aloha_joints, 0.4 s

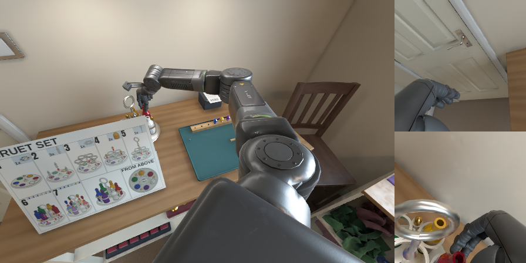R joints 79 58 -84 77 65 -50 47, 609 -400 128, 4 15 -99, 96 -29 0, 13, tips 15 31 124, 23 59 125, 6 60 125, -10 43 55, -22 42 51. L joints 97 29 -46 78 56 -108 33, 567 210 458, 0 0 -100, -100 0 0, 96, tips 15 12 123, 21 -106 124, 4 -106 125, -13 -107 122, -28 -104 102. Torso joints 312. Base. Head -54 46. Camera 54 -66 603, 38 -56 -73, -81 -59 2
[1.697, 0.507, -0.799, 1.364, 0.981, -1.891, 0.573, 1.00, 0.015, 0.012, 0.123, 0.021, -0.106, 0.124, 0.004, -0.106, 0.125, -0.013, -0.107, 0.122, -0.028, -0.104, 0.102, 1.377, 1.016, -1.462, 1.352, 1.136, -0.879, 0.817, 0.14, 0.015, 0.031, 0.124, 0.023, 0.059, 0.125, 0.006, 0.060, 0.125, -0.010, 0.043, 0.055, -0.022, 0.042, 0.051, 0.312, 0.000, 0.000, 0.000, -0.943, 0.807]

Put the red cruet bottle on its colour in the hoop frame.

[1.697, 0.506, -0.799, 1.364, 0.981, -1.890, 0.572, 1.00, 0.015, 0.012, 0.123, 0.021, -0.106, 0.124, 0.004, -0.106, 0.125, -0.013, -0.107, 0.122, -0.028, -0.104, 0.102, 1.347, 1.007, -1.464, 1.337, 1.120, -0.848, 0.825, 0.00, 0.016, 0.043, 0.121, 0.022, 0.054, 0.123, 0.006, 0.054, 0.123, -0.010, 0.043, 0.056, -0.021, 0.042, 0.051, 0.312, 0.000, 0.000, 0.000, -0.943, 0.807]
